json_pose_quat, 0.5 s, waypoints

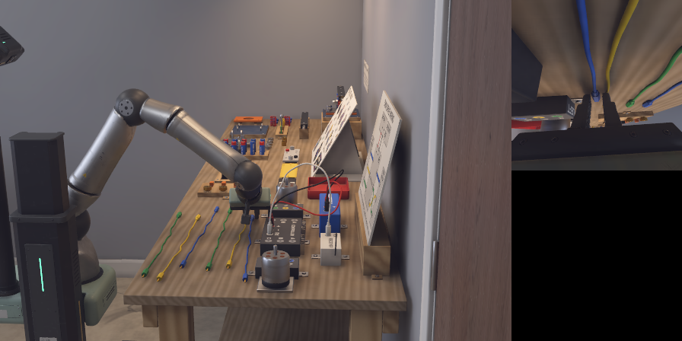R 129 -506 18, 71 3 -71, -6 100 -1, 17. Base. Camera -1801 -705 670, 96 9 -26, 9 -100 -2
{"arm": {"position": [0.129, -0.506, 0.018], "rotation": [0.383, -0.027, 0.923, 0.008], "gripper": 0.017}, "base": [0.000, 0.000, 0.000]}

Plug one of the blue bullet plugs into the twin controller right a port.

{"arm": {"position": [0.130, -0.507, 0.028], "rotation": [0.373, -0.044, 0.927, 0.002], "gripper": 0.000}}
